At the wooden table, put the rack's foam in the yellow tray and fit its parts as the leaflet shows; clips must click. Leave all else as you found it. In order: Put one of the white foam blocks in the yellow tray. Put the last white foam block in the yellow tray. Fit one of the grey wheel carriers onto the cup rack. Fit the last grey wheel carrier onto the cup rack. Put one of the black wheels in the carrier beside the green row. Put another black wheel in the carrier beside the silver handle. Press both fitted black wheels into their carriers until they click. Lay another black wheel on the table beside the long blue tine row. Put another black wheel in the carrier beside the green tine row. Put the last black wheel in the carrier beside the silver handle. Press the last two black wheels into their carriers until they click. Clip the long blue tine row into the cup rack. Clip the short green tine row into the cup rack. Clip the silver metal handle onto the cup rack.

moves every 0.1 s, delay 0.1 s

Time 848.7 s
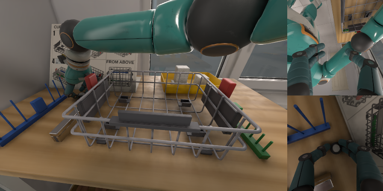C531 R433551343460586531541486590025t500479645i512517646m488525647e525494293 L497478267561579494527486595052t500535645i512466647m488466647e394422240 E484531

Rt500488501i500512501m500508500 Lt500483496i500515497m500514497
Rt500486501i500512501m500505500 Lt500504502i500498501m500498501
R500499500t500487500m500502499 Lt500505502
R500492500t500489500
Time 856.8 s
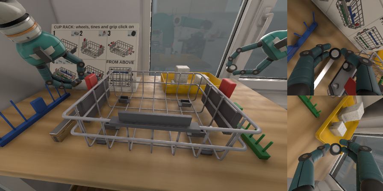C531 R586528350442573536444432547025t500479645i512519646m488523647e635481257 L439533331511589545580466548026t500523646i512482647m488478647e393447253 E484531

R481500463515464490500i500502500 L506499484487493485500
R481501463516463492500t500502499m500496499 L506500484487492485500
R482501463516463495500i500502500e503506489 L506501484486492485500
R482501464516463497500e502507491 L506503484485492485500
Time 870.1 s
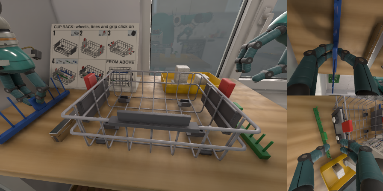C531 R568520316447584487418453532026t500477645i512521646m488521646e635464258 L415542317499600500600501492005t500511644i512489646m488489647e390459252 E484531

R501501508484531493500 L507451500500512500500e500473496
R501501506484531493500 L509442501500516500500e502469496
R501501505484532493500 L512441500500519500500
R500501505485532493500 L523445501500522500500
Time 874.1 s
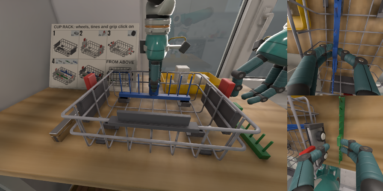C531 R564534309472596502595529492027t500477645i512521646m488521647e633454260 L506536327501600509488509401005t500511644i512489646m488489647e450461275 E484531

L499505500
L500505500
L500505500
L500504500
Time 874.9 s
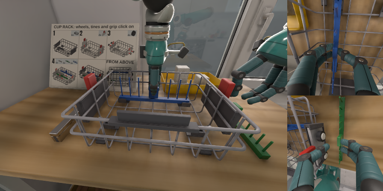C531 R564534309471596502595529492027t500477645i512521646m488521647e633454260 L506539327501600508488508401005t500511644i512489646m488489647e450464275 E484531

hold
L500503500
L500507500
L500509500t500468480i500529483m500529483
L499510500
L499514500
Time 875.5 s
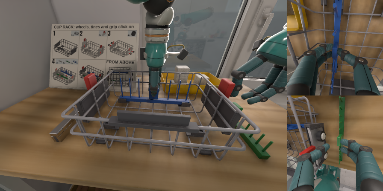C531 R564534310472596502595529492027t500477645i512521646m488521647e633454260 L506540327501600509488509401005t500511644i512489646m488489647e451464275 E484531

L499516499t500467478i500527485m500528484
L499516499
hold
hold
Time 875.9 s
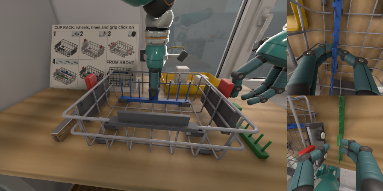C531 R564534310472596502596528492027t500477645i512521646m488521647e633455261 L506541328501600509488509401005t500510643i512488646m488489646e451465275 E484531

R500499502
R500500502 L499514500
R501506502500501500500 L499509500
R501513501 L499504500
R501517501500501499500 L499500500
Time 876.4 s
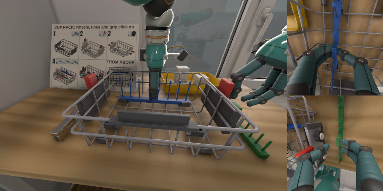C531 R564536309472596502595528491027t500477645i512521646m488521647e633455261 L506541328501600509488509401005t500510643i512488646m488489646e450465275 E484531

R502516501500501499500 L499496500
R501513500 L499496500
R500510499
L500496500
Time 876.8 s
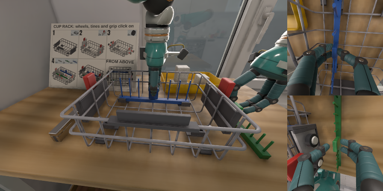C531 R565542309472596502596528490027t500477645i512521646m488521647e633459261 L506540327501600508488508401005t500511644i512488646m488489646e450464275 E484531

hold
R500501500
hold
hold
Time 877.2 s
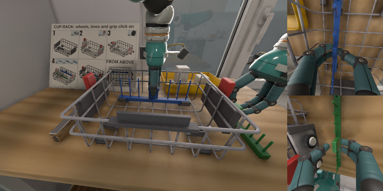C531 R565543309472596503596528490027t500477645i512521646m488521647e633460261 L506540327501600509488509401005t500511644i512488646m488489646e450464275 E484531

hold
R500502499t500505500i500496500m500495500 L500501499t500482491i500515494m500515494
R500504499 L500503499t500501500i500501500m500501500
Rt500505500i500496500m500495500 L500503499t500502500i500499500m500499500
Rt500505500i500496500m500495500 Lt500503500i500498500m500498500
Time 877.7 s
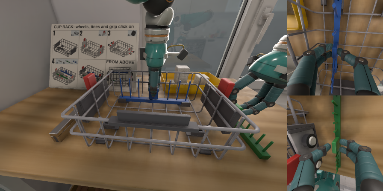C531 R565544309472596502596528490020t500481645i512519646m488518647e633461261 L506540327501600509488509401008t500513644i512487647m488488647e450464275 E484531

Rt500505500i500496500m500495500 Lt500503499i500497499m500497499
Rt500505500i500496500m500495500 L500501499t500508500i500492499m500491499
Rt500505500i500496500m500494500 L500496499t500509501i500489500m500488500
Rt500499500i500496500m500499500 L500490500t500508501i500491500m500491500
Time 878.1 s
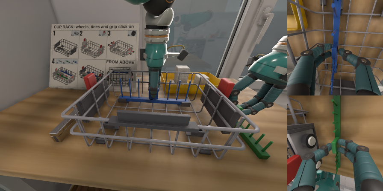C531 R565544309472596502596528490011t500486646i512514646m488514647e633461261 L506540327501600508488508401018t500518644i512482646m488482646e450464275 E484531

Rt500499499i500495500 L500482500t500505501i500495500m500496500
Rt500509496i500495498m500493497 L500475500i500499500
Rt500524489i500487494m500482492 L498466500499495498500
Rt500534480i500478488m500473486 L495462499497490497500
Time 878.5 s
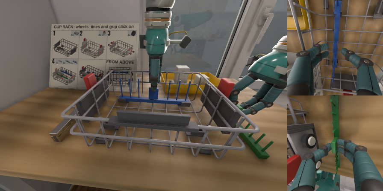C531 R565544309472596502596528490008t500486645i512512647m488512647e633461261 L506531327501600508489508401031t500524645i512476646m488476646e449460275 E484531

Rt500534478i500474485m500470484 L492459499496486496500
R500499500t500532479i500473485m500470483 L488461498496482494500
R500490501t500531480i500472485 L479466496495480494500
R499479501500498500500m500469483 L470473494493479494500
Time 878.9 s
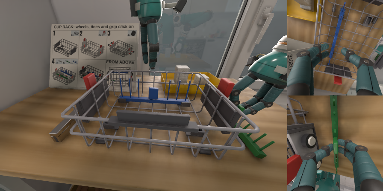C531 R565544309472596502596528490005t500490644i512513646m488512647e633461261 L501514326507600504513503401031t500524645i512476646m488476646e443451274 E484531

R499463499501494500500 L464482493493479495500
R499450497502490499500 L460491492493481495500
R498441496503486498500 L458497492493482496500
R495439494503483497500 L457500492493483496500
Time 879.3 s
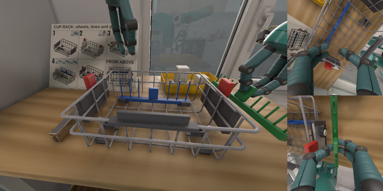C531 R564526309473596502596527501005t500490644i512513646m488512647e633451259 L485507323515599497542491410031t500524645i512476646m488476646e427448271 E484531

R481445492503477496500 L458500492493483496500e463499486
R464456491503472496500e491531535 L458501492493483497500
R451475493503471496500e477549557 L459502492493483497500
R442490494503472496500e460548567 L460504493493483496500
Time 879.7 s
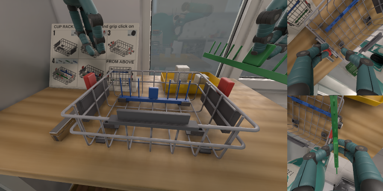C531 R554504305479598498591520537005t500490644i512513646m488512647e630450263 L467507319521597492563480425031t500524645i512476646m488476646e411447266 E484531

R436497493503472496500 L461508493492481496500
R435501492502471496500t500530481i500472484 L463520492490480496500
R435501493503471496500e433509549 L470526494491480497500
R437505493503470496500e433500538 L477533497490480497500
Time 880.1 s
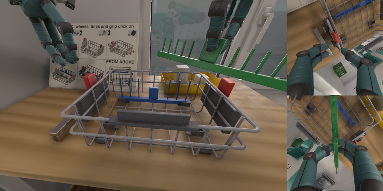C531 R527503302487599495567513573005t500490644i512513646m488512647e609467291 L451513316530595488580468450031t500524645i512476646m488476646e399451258 E484531

R446520493502470496500e441509527 L486539498490482498500
R457538495502470497500 L492541499491484498500
R474550497501474498500 L496537499492486498500
R488552498500480499500 L496529500494489499500
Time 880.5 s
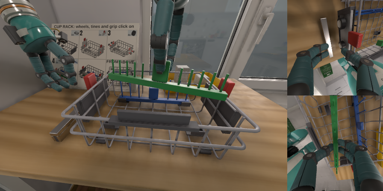C531 R505514300496600494528507596005t500490644i512512646m488512647e582472304 L445530315537591483589459478031t500524645i512476646m488476646e395460257 E484531

R496543498500486499500 L498521499496492500500
R498530499500491500500 L499514499497495500500
R499515500500496500500 L499506500499497499500
hold
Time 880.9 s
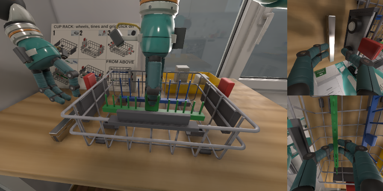C531 R503531299498600493510507599005t500490644i512512646m488512647e578482304 L444538314540590482590458490031t500524645i512476646m488476646e395466257 E484531

R500500500501500500500 L500500500500500500500
hold
R500499500500500500500t500529482i500471483m500469482
R500499500
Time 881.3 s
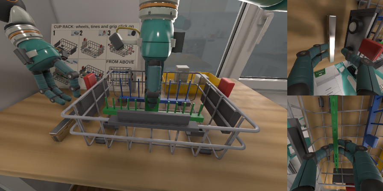C531 R503531299498600494510507599005t500490644i512512646m488512647e578482304 L444538314540590482590457490031t500524645i512476646m488476646e395467257 E484531

hold
hold
R501505497
R502510495501500499500
R501511496
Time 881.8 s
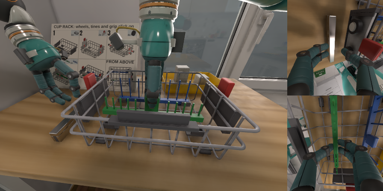C531 R503533298499600494510507599005t500490644i512512646m488512647e578483303 L444538314540590482590458490031t500524645i512476646m488476646e395467257 E484531

R500509498
hold
hold
R500500500
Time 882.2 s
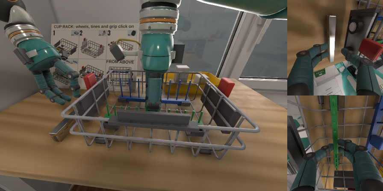C531 R503536298499600494510506599005t500490644i512512646m488512647e578485303 L444538314540590482590458490031t500524645i512476646m488476646e395467257 E484531

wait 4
R500501500
R501503499t500529483
R501504499
R500504500500501500500
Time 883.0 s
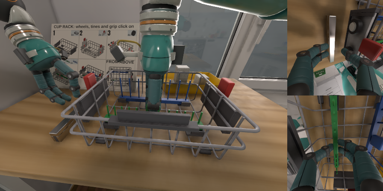C531 R504537297499600494510506599005t500490644i512512646m488512647e579485303 L444538314540590482590458490031t500524645i512476646m488476646e395467257 E484531

R500505500
R500505500
R500503500
hold
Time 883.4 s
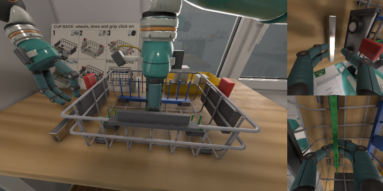C531 R504538297499600494510506599005t500490644i512512646m488512647e579486302 L444538314540590482590458490031t500524645i512476646m488476646e395467257 E484531

hold
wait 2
R500503500
R500507500
R500509500
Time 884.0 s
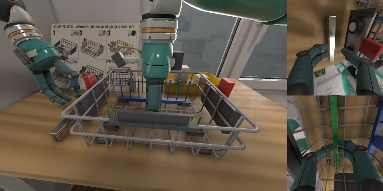C531 R504539297499600494510506599005t500489644i512512646m488512647e579487302 L444538314540590482590458490031t500524645i512476646m488476646e395467257 E484531

R501511501
R501514501
R501516501t500533478i500475487m500472485
R501516501
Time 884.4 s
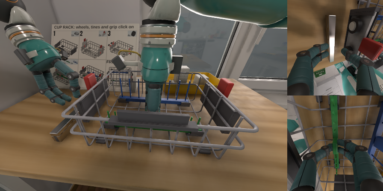C531 R503540298499600495510505599005t500489644i512511645m488511646e579488302 L444538314540590482590458490031t500524645i512476646m488476646e396467258 E484531

R501516501
hold
hold
R501510501 L501506503
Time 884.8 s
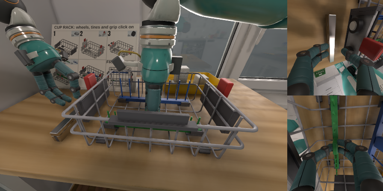C531 R503540298499600495510505599005t500489643i512511645m488511646e579488303 L444538314540590482590457490031t500524645i512476646m488476646e396467258 E484531

R501505501 L504515504
R501500501 L505519504500500501500
R501496501 L504518503500500501500
R501496501 L503515501
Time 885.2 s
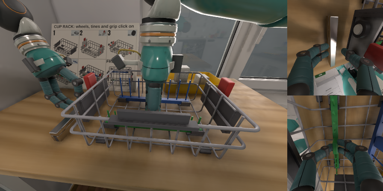C531 R504539297499600494510506599005t500489644i512512646m488511646e579487302 L446544315540590481590458491031t500524645i512476646m488476646e398471259 E484531

L501511500
L500506500
hold
hold
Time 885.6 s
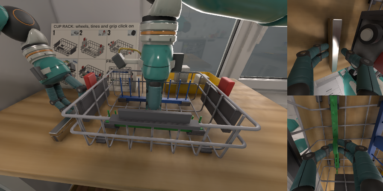C531 R504539297499600494510506599005t500489644i512512646m488512646e579487302 L446548315540590481590458490031t500524645i512476646m488476646e399473259 E484531

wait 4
L500502499
hold
hold
hold
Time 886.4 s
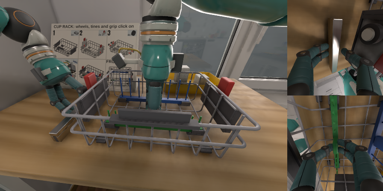C531 R504539297499600494510506599005t500489644i512512646m488512646e579487302 L446549315540590481590458490031t500524645i512476646m488476646e399473259 E484531

R500500500t500518491i500486494m500484493 L500503499t500496500i500504500m500504500
R500502500t500500499i500499500m500499500 L500504499
R500502500t500499500i500501500m500501500 L500504499t500496500i500504500
Rt500498500i500503500m500503500 Lt500496500i500504500m500504500
Rt500498500i500504500m500504500 Lt500496500i500504500m500504500
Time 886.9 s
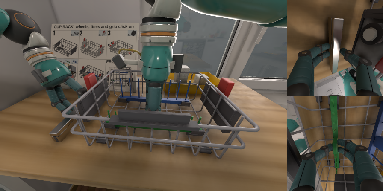C531 R504540298499600495510505599009t500487644i512513646m488513647e579487302 L446550315540590481590458490024t500521645i512479646m488479646e399474259 E484531

R500500500t500497500i500504500m500504500 L500500500t500501500i500499500m500504500
R500492500t500497500 Lm500504500
R502481500m500503500 Lt500493498i500505499m500504499
R509469499t500497501i500502500 Lt500477491i500516495m500513495
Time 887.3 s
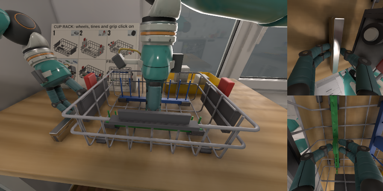C531 R504537298499600494510506599016t500484644i512517646m488517647e579485303 L446550315540590481590458491023t500521646i512480646m488483647e399474259 E484531

R519460498t500497501 Lt500466482i500526489m500523489
R533459497e531471496 Lt500466480i500527487m500527487
R545463496 Li500529486m500528486
R549464495t500499500 Lt500470482
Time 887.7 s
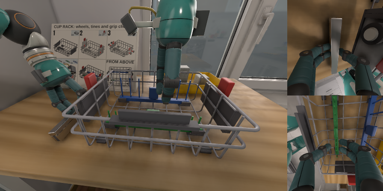C531 R512523297499600495510505599020t500481645i512519646m488519647e586477302 L446550315540590481590458491014t500514643i512482646m488483646e399474259 E484531

R549464495 L501499500t500471483m500529485
R549464496 L501491500
R549464496 L501480500500501500500
R547465496 L501463500e496476499
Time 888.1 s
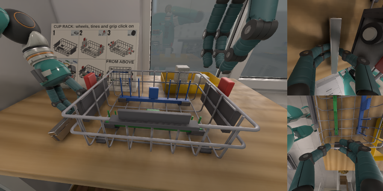C531 R534507295499600495510505599021t500480645i512519646m488519647e607464292 L447548315540590481590458491014t500514643i512482646m488483646e398473259 E484531

R542469496 L502450499e495470497
R532477497 L502442499e495468496
R520485498 L504440497500502500500e497468496
R510493500 L512442492503508501500e499467496
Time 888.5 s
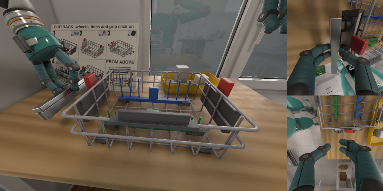C531 R552493293499600494510506599021t500480645i512519646m488519647e623451275 L447525314539590481590458490014t500514643i512482646m488483646e396458258 E484531

L523448485506516503500
L535465478510525505500
L544481473513532507500
L547492471513535508500
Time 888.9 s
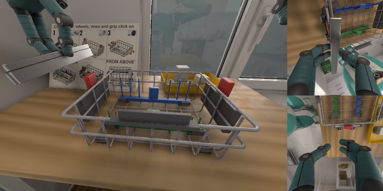C531 R554492293499600494510506599021t500480645i512519646m488519647e624450274 L457507309531593482587464465014t500514643i512482646m488483646e397448257 E484531

L548497470512537508500
L547500470511537508500e531486515
L547500470509537508500t500471484i500530485e538486516
L548500470507537509500e546488517
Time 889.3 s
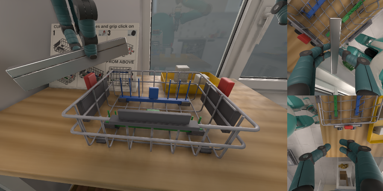C531 R554492293499600494510506599021t500480645i512519646m488519647e624450274 L479505294508599490552487415014t500514643i512482646m488483646e412440264 E484531

L548502470505537510500e552489517
L545506471504535510500
L541511474504531509500
L527514483503520506500
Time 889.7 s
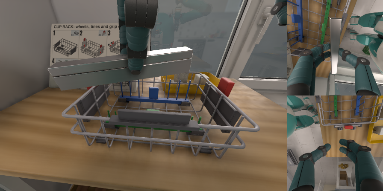C531 R554492293499600494510506599021t500480645i512519646m488519647e624450274 L499507282490599498501498400014t500514643i512482646m488483646e435437270 E484531

L511517492
L502512498
R499500500 L500504500
Lt500472485m500530484
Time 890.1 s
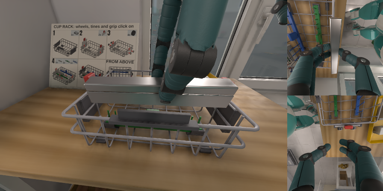C531 R554492293499600494510506599021t500480645i512519646m488519647e624450274 L504512278486599502489500401014t500514643i512482646m488483646e440439271 E484531

hold
hold
hold
hold
hold
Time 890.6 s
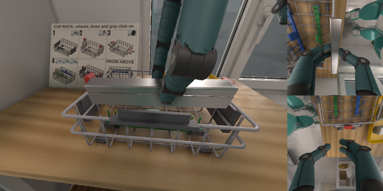C531 R554492293499600494510506599021t500480645i512519646m488519647e624450274 L504512278487599501489500401014t500514643i512483646m488484646e440439271 E484531

L500499500
hold
L500499501
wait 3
L500502501496501501500
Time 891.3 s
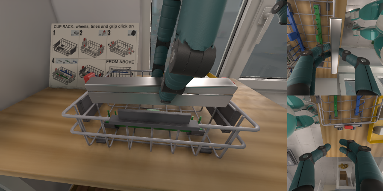C531 R554492293499600494511506599021t500480645i512519646m488519647e624450274 L504512279487599501489500401014t500514643i512483646m488484646e439439271 E484531

L500504503492502502500
L500507505490502502500
L499509506490501503500
L499509504493501502500
